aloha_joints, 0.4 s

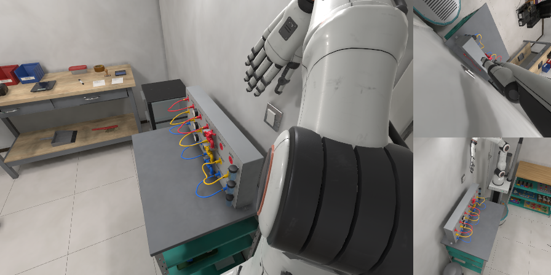R joints 43 -5 73 -18 97 -165, 461 -365 608, 40 -75 -53, 31 65 -69, 42, tips 79 147 106, 38 204 137, 6 218 145, -25 206 139, -57 174 121. Torso joints 566. Base. Head -23 38. Camera 19 121 795, 72 -31 -62, -40 -92 0
[0.753, -0.081, 1.271, -0.311, 1.691, -2.877, 0.31, 0.079, 0.147, 0.106, 0.038, 0.204, 0.137, 0.006, 0.218, 0.145, -0.025, 0.206, 0.139, -0.057, 0.174, 0.121, 0.566, 0.000, 0.000, 0.000, -0.409, 0.672]

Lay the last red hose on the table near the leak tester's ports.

[0.728, -0.104, 1.524, -0.299, 1.409, -2.713, 0.31, 0.079, 0.147, 0.106, 0.038, 0.204, 0.138, 0.006, 0.217, 0.145, -0.025, 0.205, 0.139, -0.057, 0.174, 0.121, 0.566, 0.000, 0.000, 0.000, -0.409, 0.672]
